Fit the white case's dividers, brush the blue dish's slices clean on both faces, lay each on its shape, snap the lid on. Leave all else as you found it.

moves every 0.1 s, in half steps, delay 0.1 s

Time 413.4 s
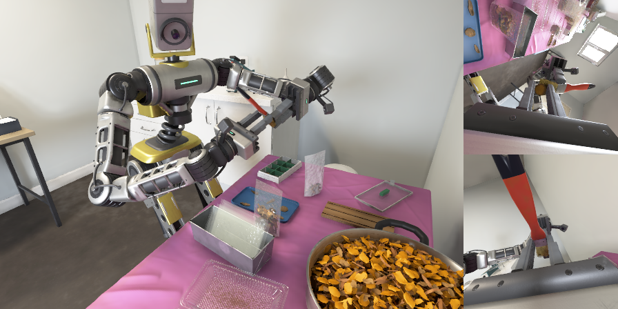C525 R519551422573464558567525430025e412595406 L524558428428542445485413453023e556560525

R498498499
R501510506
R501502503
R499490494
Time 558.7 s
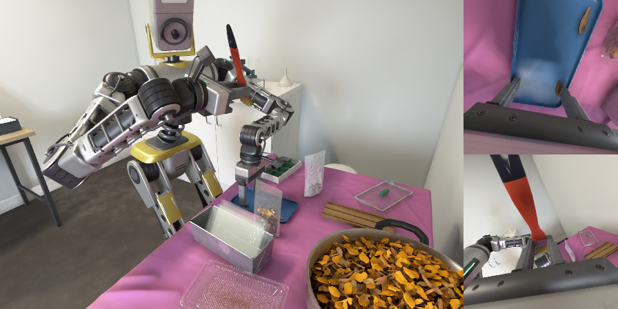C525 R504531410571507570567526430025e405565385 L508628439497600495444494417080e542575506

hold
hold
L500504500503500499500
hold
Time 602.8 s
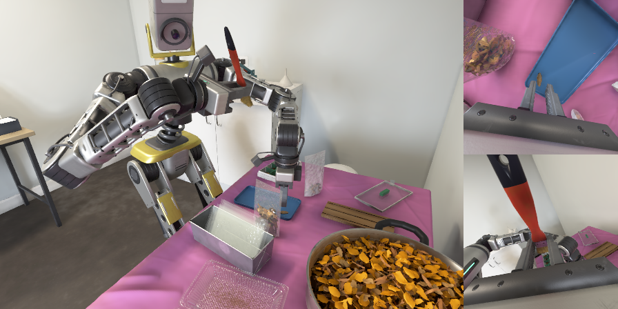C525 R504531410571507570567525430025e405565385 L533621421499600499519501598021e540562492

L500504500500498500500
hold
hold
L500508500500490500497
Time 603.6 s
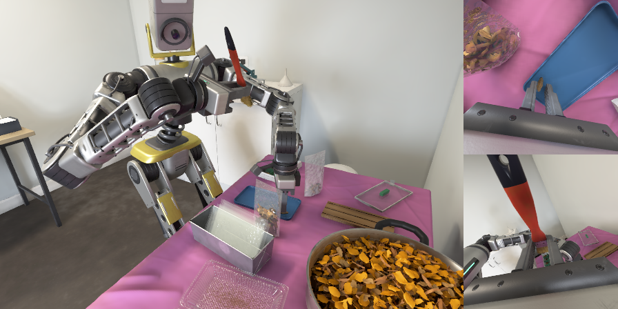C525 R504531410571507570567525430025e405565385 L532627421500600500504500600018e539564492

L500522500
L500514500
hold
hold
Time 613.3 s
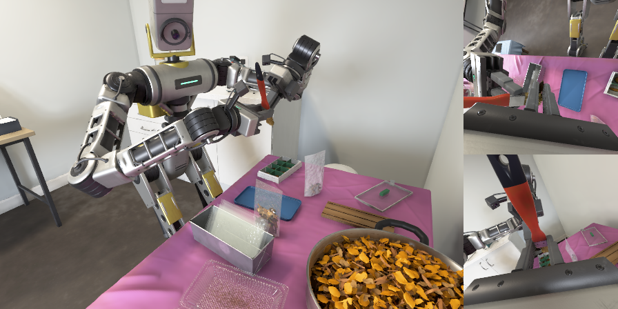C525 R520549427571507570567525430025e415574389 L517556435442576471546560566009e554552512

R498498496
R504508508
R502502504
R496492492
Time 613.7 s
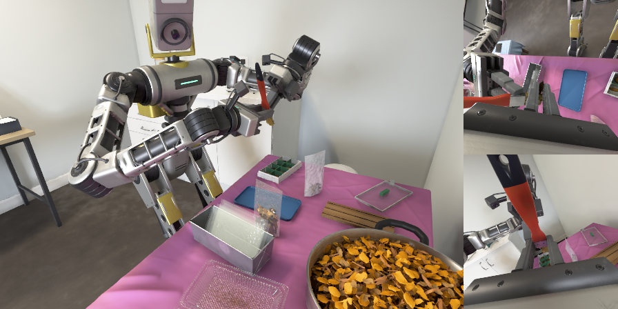C525 R520549426571507570567525430025e415574389 L517556435442576472546560566009e554552512

R498498496
R504508508
R502502504
R496492492
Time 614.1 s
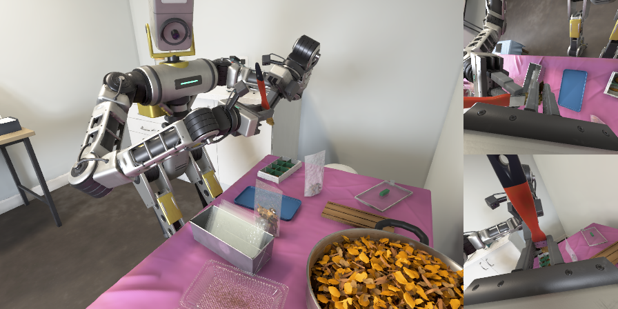C525 R520549427571507570567525430025e415575389 L517556435442576472546560566009e554552512

R498498496
R504508508
R502502504
R496492492
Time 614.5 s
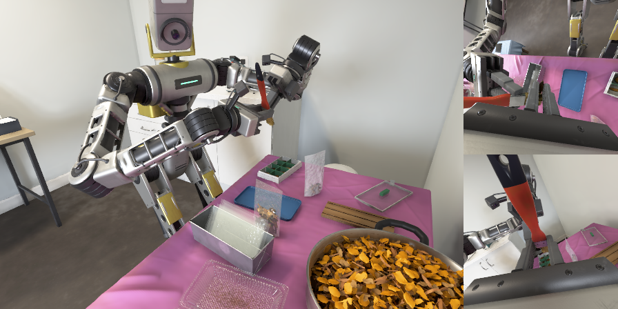C525 R520549427571507570567525430025e415575389 L517556435442576472546560566009e554552512

R498498496
R504510508
R502502504
R496490492
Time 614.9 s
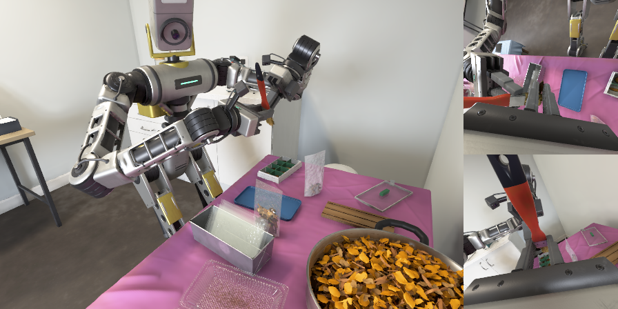C525 R520550427571507570567525430025e415575389 L517556435442576472546560566009e554552512

R496492492
R501504503
hold
hold
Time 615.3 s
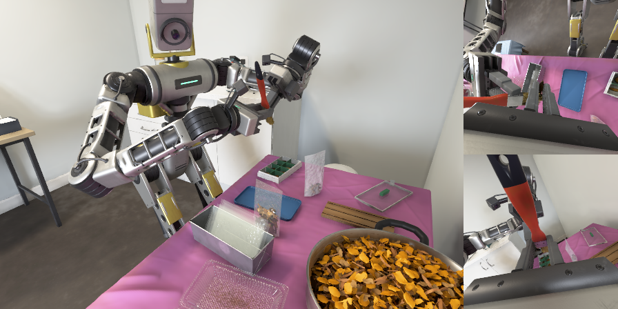C525 R520549426571507570567525430025e415575389 L517556435442576471546560566009e554552512

hold
R498496496
R497494493
R502502501
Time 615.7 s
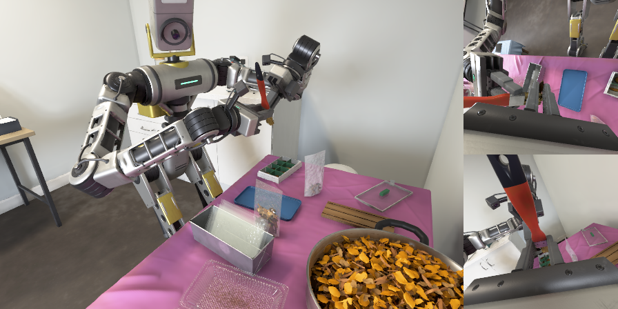C525 R519548425571507570567525430025e415574389 L517556435442576471546560566009e554552512

R506512509
R502504504
R496490492
R497496498
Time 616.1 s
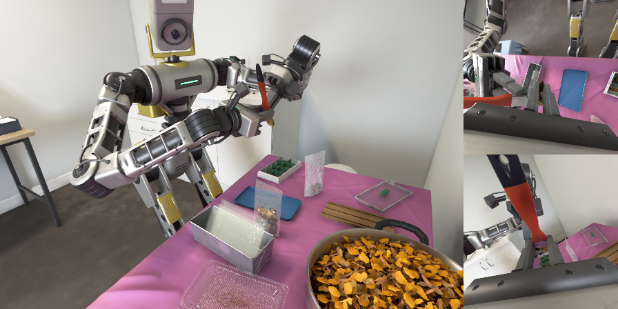C525 R520549426571507570567525430025e415575389 L517556435442576471546560566009e554552512

R504510508
R502504504e499494497
R496490492e496490495
R498496496e499494497
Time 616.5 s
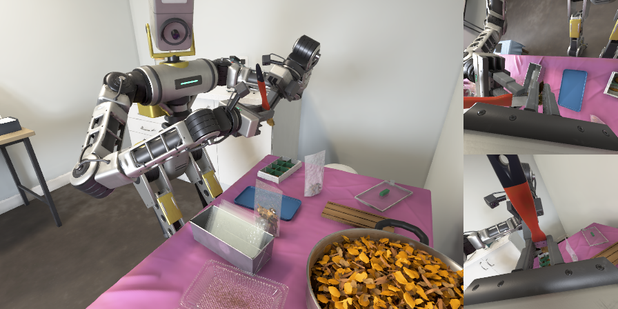C525 R520549426571507570567525430025e415574389 L517556435442576471546560566009e554552512

R504510508e503504502
R502502501
R496490492
R499498497
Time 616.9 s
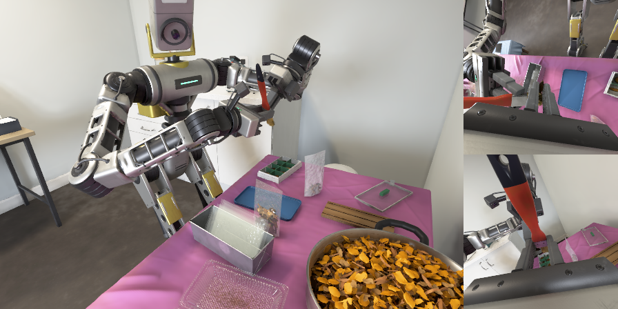C525 R520549426571507570567525430025e415574389 L517556435442576471546560566009e554552512

R504510508
R501502503
R494490494
R498498499
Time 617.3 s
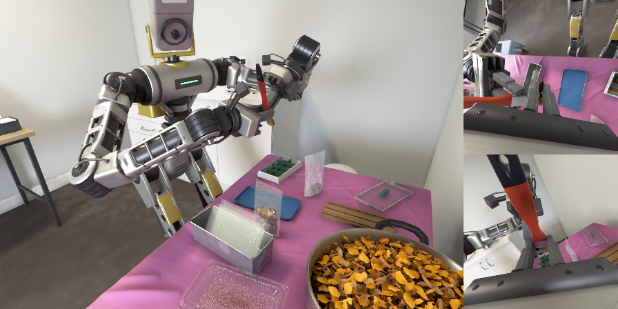C525 R520549426571507570567525430025e415574389 L517556435442576471546560566009e554552512

R504510508
R502502501
R498488492
R508480498
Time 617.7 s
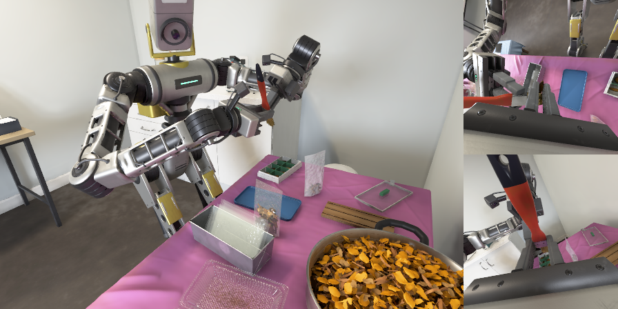C525 R520549426571507570567525430025e415574389 L517556435442576471546560566009e554552512

R517476507
R504466486
R487460458
R485472464
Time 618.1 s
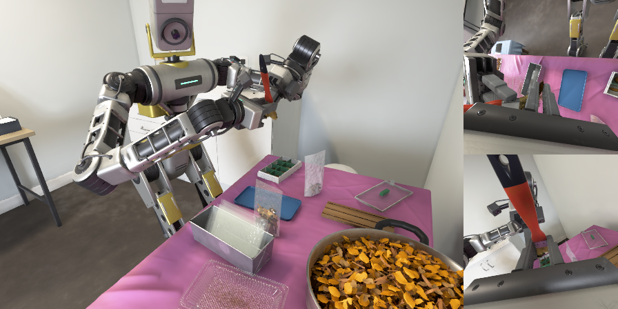C525 R521542423571508570567525430025e417571387 L517556436442576471546560566009e554552512

hold
hold
hold
hold
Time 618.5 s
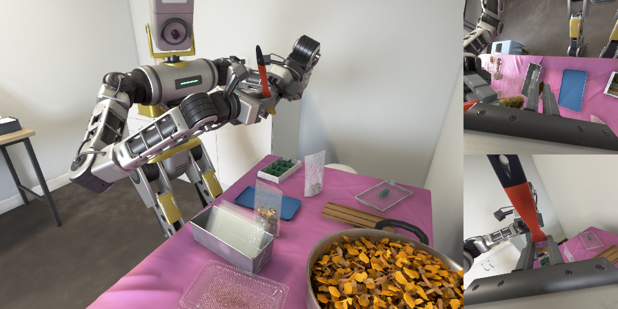C525 R520540420571507570567525430025e417570387 L517556435442576471546560566009e554552512

hold
hold
hold
hold
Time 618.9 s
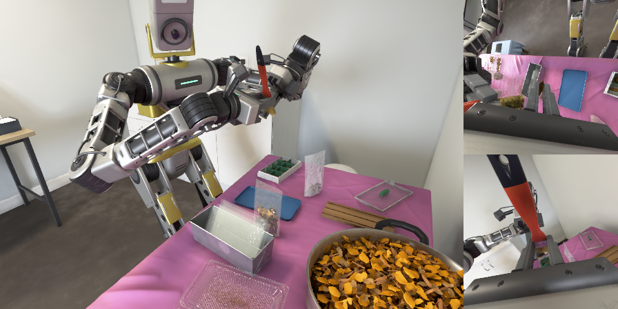C525 R520540420571507570567525430025e417570387 L517556435442576471546560566009e554552512

R495504497508502491500 L500500500492496509500
R490508493517506482500 L500498500483494518500
R490512493520508480500 L500500500480492520500
R488510492520508480500e476548530 L498500499480492520500
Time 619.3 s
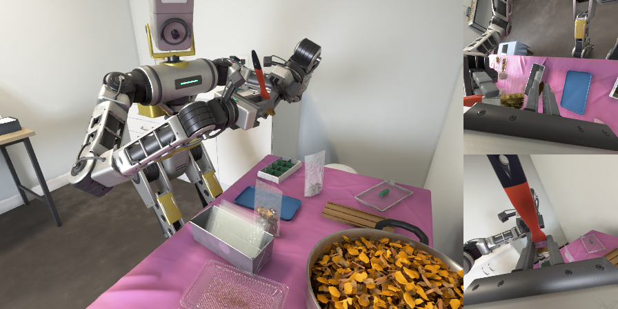C525 R518541419573496568567525430025e414578391 L517555435437568464538569562009e554558518

R488510492521506478500e481550533 L498500499481494521500
R488510492521506478500e486554539 L500498500481494521500
R488512492520508480500e491554547 L500500500480492520500e493538536
R487514494518508480500e493550548 L500500500481492518500
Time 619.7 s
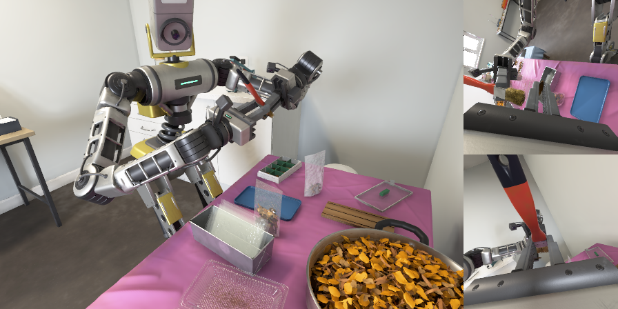C525 R515544418574473562567526431025e410589399 L517555435430551451523582552009e553566525

R493530507510504488500 L500500500490496512500
R501544520 L500500500497498505500
R507532526
R510512525
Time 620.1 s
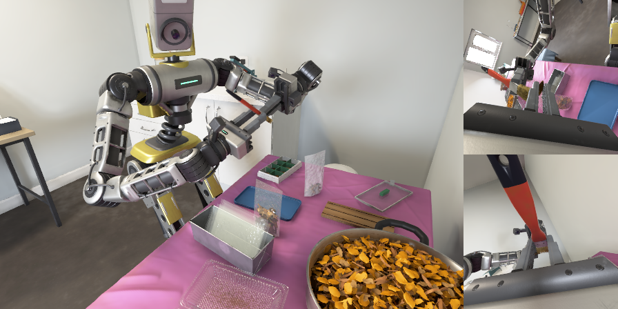C525 R515551420573464558567525431025e409596407 L516555435428542445515587547009e552569527

R515498522
R515494517
R513498513
R508504510
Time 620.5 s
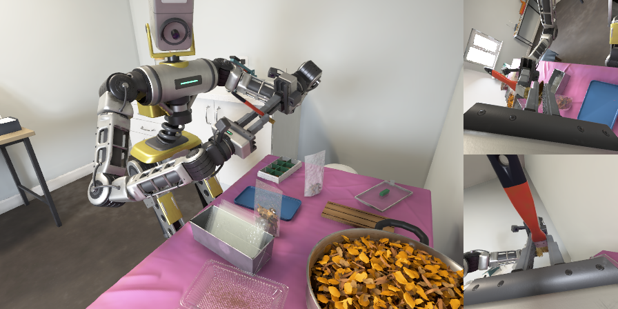C525 R518551425573464558567525431025e412596407 L516555435428542445515587547009e552569527

R501494498
R497484491
R499496497
R503512507
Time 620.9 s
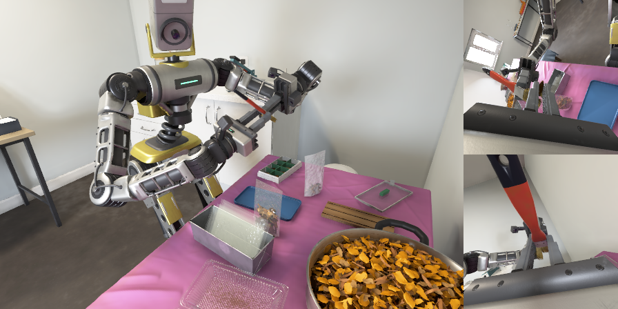C525 R518549424573464558567525430025e412596407 L516555435428542445515587547009e552569527

R501504503
R497488493
R499496497
R503512507
